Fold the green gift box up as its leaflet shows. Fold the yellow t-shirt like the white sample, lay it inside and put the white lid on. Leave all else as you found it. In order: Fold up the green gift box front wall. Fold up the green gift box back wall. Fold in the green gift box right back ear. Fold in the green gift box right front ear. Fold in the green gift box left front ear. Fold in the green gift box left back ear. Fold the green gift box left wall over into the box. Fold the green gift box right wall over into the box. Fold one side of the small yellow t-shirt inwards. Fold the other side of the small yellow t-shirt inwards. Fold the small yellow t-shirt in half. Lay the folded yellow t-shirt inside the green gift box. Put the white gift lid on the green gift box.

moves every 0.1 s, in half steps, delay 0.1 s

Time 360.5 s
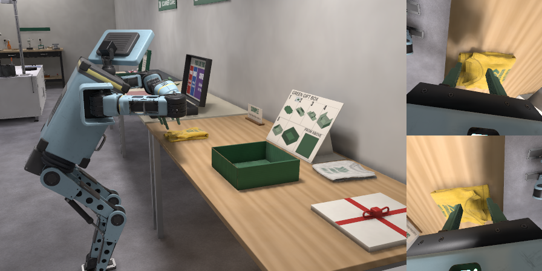C516 R459632754525596513411528465056e468587674 L448631781528596505589473536056e410582852

R512500504490500525500 L512500504491500527500
R512498504491500522500 L510500503491500522500
R510500503494500517500 L508500504495500517500
R505500502496500512500 L505500502498500511500
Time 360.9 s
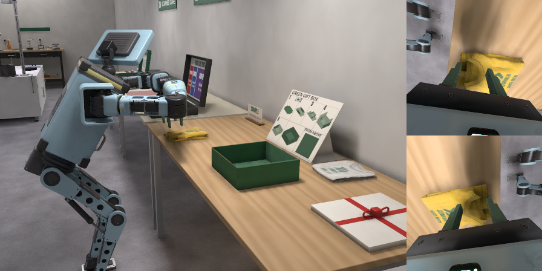C516 R462632755505600506407507463056e468588676 L451631782507600498593494537056e411584851

L503500501498500507500
hold
hold
hold
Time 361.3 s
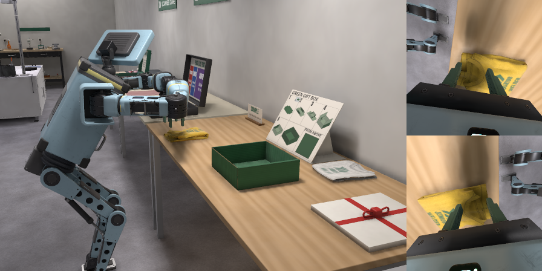C516 R462632755499600504407501463056e468588677 L452631782501600497593500537056e412585850

R507508502498500501496 L504506500500500500496
R515514505 L512514504e500500500
R521522509 L519524506
R524526512 L522528509
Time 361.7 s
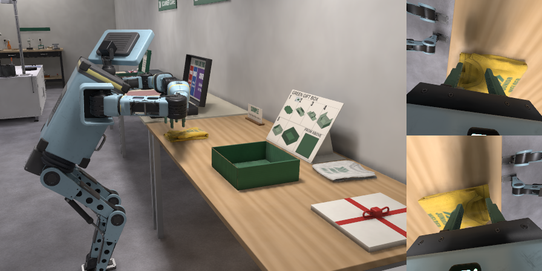C516 R464634756499600503407500463052e468589678 L453633783501600497593500537052e412585850

R526528512 L522530507
R523528511 L521530505
R518532508e500508504 L515532505
R513534506 L510534505
